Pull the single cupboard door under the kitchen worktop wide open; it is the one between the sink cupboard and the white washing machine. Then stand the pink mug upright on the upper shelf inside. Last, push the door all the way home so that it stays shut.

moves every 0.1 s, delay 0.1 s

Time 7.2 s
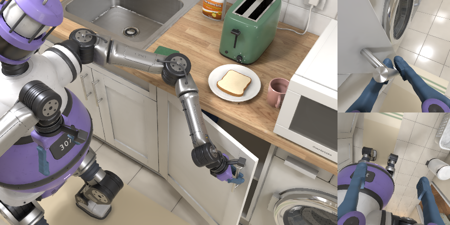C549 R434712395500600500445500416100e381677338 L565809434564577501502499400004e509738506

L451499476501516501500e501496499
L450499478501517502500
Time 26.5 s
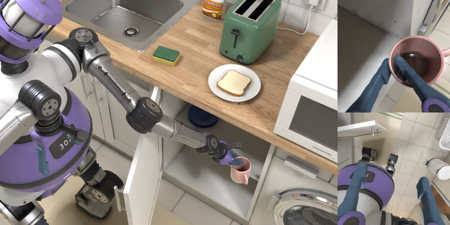C549 R434712395500600500445500417100e381677338 L574840483565573521530500405004e483743457

L478504533500482502500
L480503532501482502500
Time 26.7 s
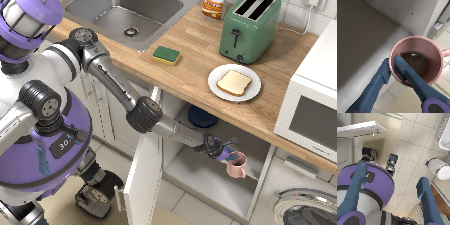C549 R434712395500600500445500417100e381677338 L569841490561574529543501410004e484741457

L480503532501482502500
L481503532500482502500
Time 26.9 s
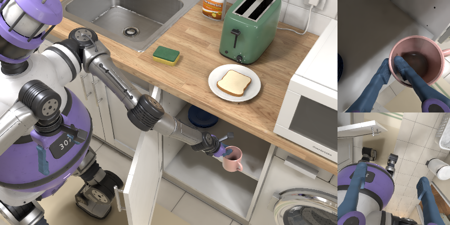C549 R434712395500600500445500416100e381677338 L564842497555574538555502416004e486739458

L482504534500483502500
L485504535501483501500
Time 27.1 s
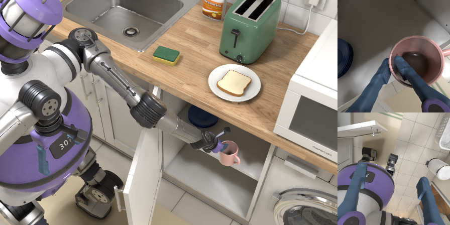C549 R434712395500600500445500416100e381677338 L560843505548575545565504425004e488738461

L488504535501484501500
L494505532500487502500
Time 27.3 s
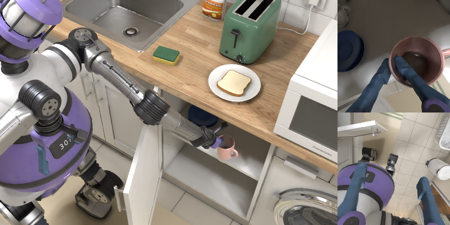C549 R434712395500600500445500417100e381677338 L557844513541575552575505434004e491738464

L500505528500490501500e513507517
L504507519500494500500e507514512
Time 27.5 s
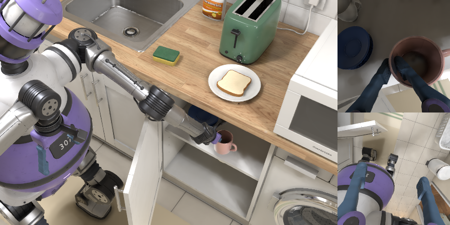C549 R434712395500600500445500417100e381677338 L557846519536575555580506440004e494739468

L505509510501497500500e502514509
L504510505e501514508
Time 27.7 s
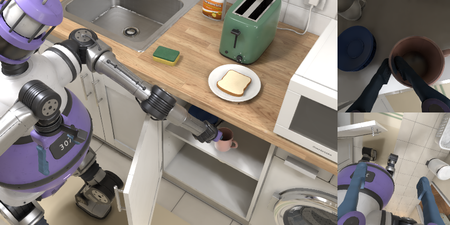C549 R434712395500600500445500417100e381677338 L558848522534575557581507442004e495742471

L502510503500500500540e499512505
L501506500499501500540e498507501
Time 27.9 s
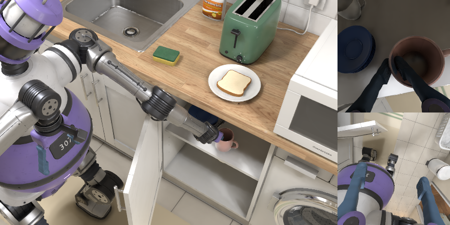C549 R434712395500600500445500417100e381677338 L558850523534575557582507443007e495745472

L500502499500501500540e499502500
L500500500500500500523e500501500
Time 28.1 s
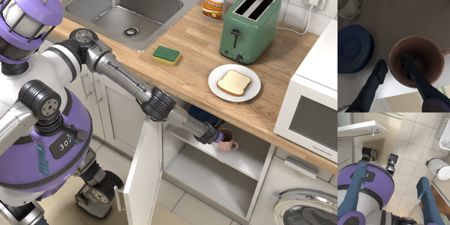C549 R434712395500600500445500417100e381677338 L558850522534575557581507442041e495745472

L500500500e499500499
Le499499499
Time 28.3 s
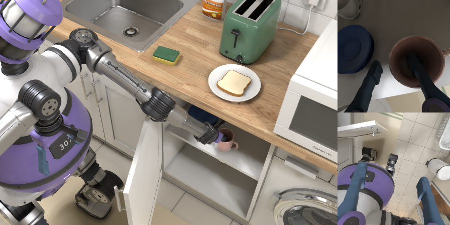C549 R434712395500600500445500417100e381677338 L559850522534575557581507442050e495745472

hold
hold
